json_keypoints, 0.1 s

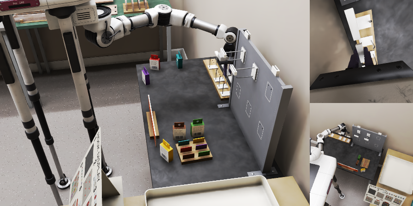R 869 -60 822, 0 0 -100, -99 15 0, 15. Base. Camera 173 -1351 1769, 17 76 -62, 97 -26 -5
{"arm": {"points": [868.6, -60.1, 942.3, 886.2, -63.1, 822.4, 851.7, -57.9, 822.3]}, "base": [0.0, 0.0, 0.000]}

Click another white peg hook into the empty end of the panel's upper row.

{"arm": {"points": [868.6, -60.1, 947.8, 878.9, -62.0, 827.9, 859.1, -59.0, 827.8]}, "base": [-0.1, 0.0, 0.000]}
